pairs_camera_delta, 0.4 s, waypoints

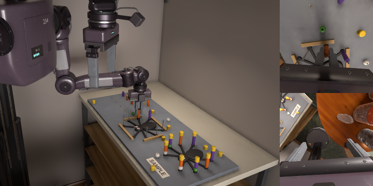R -93 -49 712, -4 91 40, -24 38 -89, 110. L -6 97 1469, -4 91 41, 96 -7 26, 12. Base. Camera 745, 4 -91 -40

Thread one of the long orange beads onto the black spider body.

R: position x=+0 y=+0 z=+0 | L: position x=-1 y=+6 z=+2 rotation rx=+0.0 ry=+0.0 rz=-0.1 grip=+22 | base forward=+0 left=+0 turn_left=+0.0
